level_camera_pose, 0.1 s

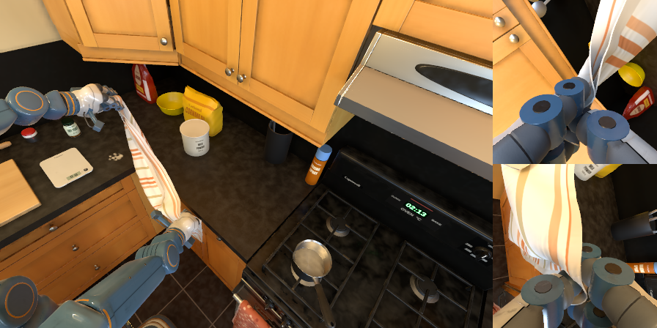R -126 669 362, 11 62 78, 65 -64 41, 0, tips 0 1 113, 22 0 115, -23 -1 115. L -368 435 628, 51 38 77, -61 79 2, 0, tips 0 -2 112, 23 4 113, -23 -1 116. Camera 1870, 6 74 67, 100 -8 0
R468667340511562578565436541000t500500500i500500500m500500500 L408609407551538577439579502000t500500500i500500500m500500500

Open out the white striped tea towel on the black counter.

R472665337517563576561433542000t500513488i493490493m508490493 L405616408551543574441580494000t500488489i492506495m507512492
